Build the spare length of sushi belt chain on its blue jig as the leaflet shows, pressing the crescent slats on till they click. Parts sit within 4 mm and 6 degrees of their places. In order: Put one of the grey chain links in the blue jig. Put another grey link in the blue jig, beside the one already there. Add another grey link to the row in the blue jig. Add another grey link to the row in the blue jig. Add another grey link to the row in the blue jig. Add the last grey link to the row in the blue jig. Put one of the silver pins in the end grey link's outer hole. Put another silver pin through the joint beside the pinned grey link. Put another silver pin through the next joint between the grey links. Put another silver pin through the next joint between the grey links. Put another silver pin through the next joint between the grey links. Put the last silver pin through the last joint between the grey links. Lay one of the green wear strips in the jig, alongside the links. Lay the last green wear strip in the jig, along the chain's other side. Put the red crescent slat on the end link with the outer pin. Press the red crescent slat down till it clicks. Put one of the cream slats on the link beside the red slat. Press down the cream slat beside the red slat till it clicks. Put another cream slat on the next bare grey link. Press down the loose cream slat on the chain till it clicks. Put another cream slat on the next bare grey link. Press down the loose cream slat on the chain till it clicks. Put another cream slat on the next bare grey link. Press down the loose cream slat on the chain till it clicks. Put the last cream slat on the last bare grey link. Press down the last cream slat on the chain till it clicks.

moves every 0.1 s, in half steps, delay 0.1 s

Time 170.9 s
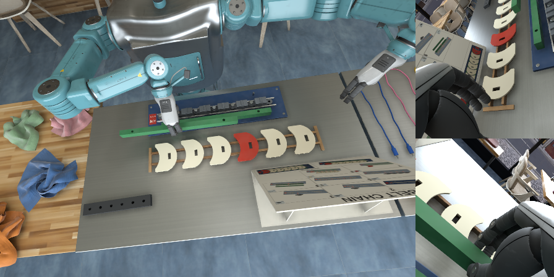C567 R460661332500600500508500400015t515532624i523561626m507562625e393604329 L603645343500600500575500566056t515489624i521418626m504417625e588620413

R562500570e597470517
R553500559e580476520
R536498540e553484515
R516498520e523490508
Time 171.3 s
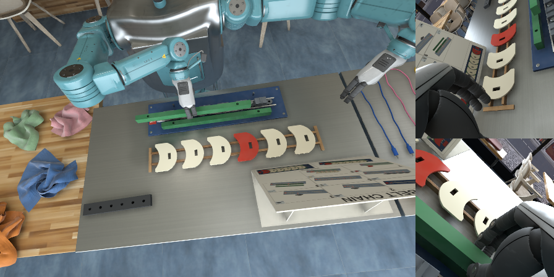C567 R472661346500600499508499400015t515532624i523561626m507562625e410598333 L603645344500600500575500566056t515489624i521418626m504417625e588619413

hold
hold
hold
hold
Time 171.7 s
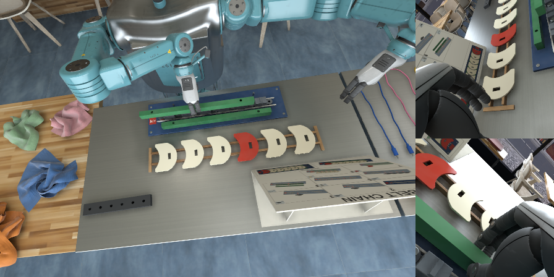C567 R473661347500600499508499400015t515532624i523561626m507562625e411598333 L603645343500600500575500566056t515489624i521418626m504417625e588620413

L500502500
R500500500
Re500496502 Le500490504
Re500492504 Le499484506
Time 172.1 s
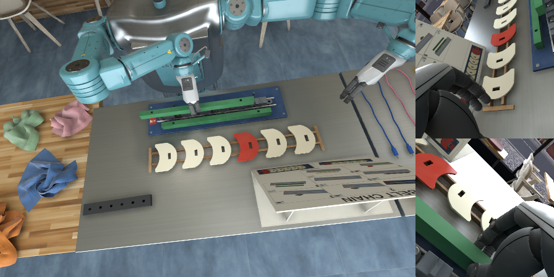C567 R473661347500600500508500400015t515532624i523561626m507562625e411598333 L603645343500600500575500566056t515489624i521418626m504417625e588619413

Re500488504 Le499480506
R500502500e500488504 Le499482506
Re499486506 Le499480506
Re499484506 L500502500e499476506
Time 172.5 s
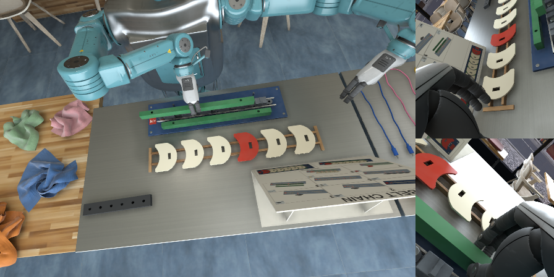C567 R473661347500600500508500400015t515532624i523561626m507562625e411595334 L603645343500600500575500566056t515489624i521418626m504417625e588615415

Re499482508 Le499474508
Re499482508 Le499472506
Re499480508 Le499470506
R500500500e501480508 Le497468506
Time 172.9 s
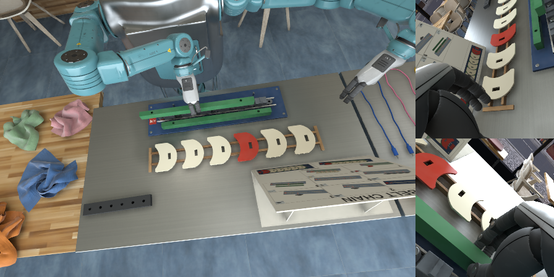C567 R473661347500600500509500400015t515532624i523561626m507562625e411592336 L603646344500600500575500566056t515489624i521418626m504417625e588609416

Re501478510 Le498468504
Re501478510 Le498468504
Re503476510 Le498468502
Re503476510 Le498468502
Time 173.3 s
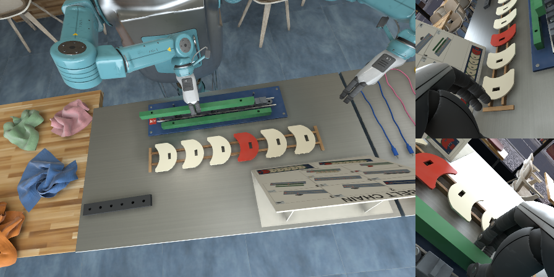C567 R473661347500600500509500400015t515532624i523561626m507562625e412588338 L603646344500600500575500566056t515489624i521418626m504417625e587604417

Re503478510 Le498470500
Re503480510 Le496470500
Re503480510 Le496470498
Re503478510 Le496470498
